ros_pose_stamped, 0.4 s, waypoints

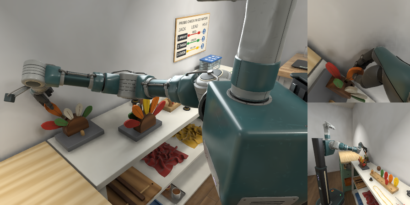R 650 -412 181, -24 -29 -93, 74 -68 2, 4, tips 16 37 124, 24 56 125, 7 56 125, -10 43 56, -22 42 51. Base. Camera 244 363 619, -2 -88 -48, -100 2 0
pose: {position: {x: 0.6496, y: -0.4123, z: 0.1811}, orientation: {x: 0.899, y: 0.393, z: -0.173, w: 0.086}}
gripper: {position: 0.0035}
thumb: {thumb_x: 0.0156, thumb_y: 0.0374, thumb_z: 0.1240}
index: {index_x: 0.0239, index_y: 0.0562, index_z: 0.1252}
middle: {middle_x: 0.0069, middle_y: 0.0557, middle_z: 0.1250}
ring: {ring_x: -0.0098, ring_y: 0.0428, ring_z: 0.0562}
little: {little_x: -0.0222, little_y: 0.0421, little_z: 0.0511}
base: {forward: 0.0000, left: 0.0000, turn_left: 0.000}

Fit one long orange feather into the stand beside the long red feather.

pose: {position: {x: 0.6474, y: -0.4125, z: 0.1815}, orientation: {x: 0.900, y: 0.391, z: -0.173, w: 0.085}}
gripper: {position: 0.0000}
thumb: {thumb_x: 0.0170, thumb_y: 0.0483, thumb_z: 0.1203}
index: {index_x: 0.0226, index_y: 0.0503, index_z: 0.1233}
middle: {middle_x: 0.0059, middle_y: 0.0507, middle_z: 0.1229}
ring: {ring_x: -0.0100, ring_y: 0.0421, ring_z: 0.0557}
little: {little_x: -0.0219, little_y: 0.0422, little_z: 0.0512}
base: {forward: -0.0001, left: -0.0001, turn_left: 0.000}
